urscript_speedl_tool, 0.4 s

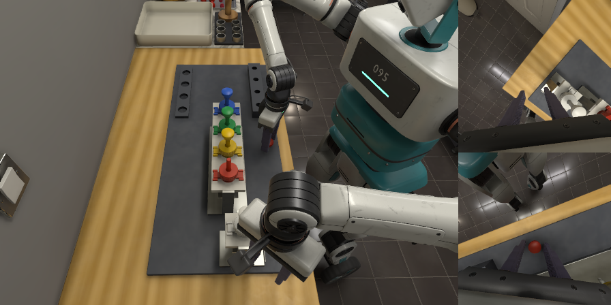R 144 747 625, 0 100 0, -47 0 -88, 49. L 85 582 176, 0 100 0, -76 0 65, 50. Base. Camera 777, 1 79 61, 100 -2 0

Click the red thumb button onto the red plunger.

speedl(in_tool([-0.001, 0.000, 0.001, 0.00, 0.00, 0.00]), a=5) # right
rq_move(214) # right
speedl(in_tool([0.000, 0.000, 0.000, 0.00, 0.00, 0.00]), a=5) # left
rq_move(155) # left
set_base([0.000, 0.000, 0.000])
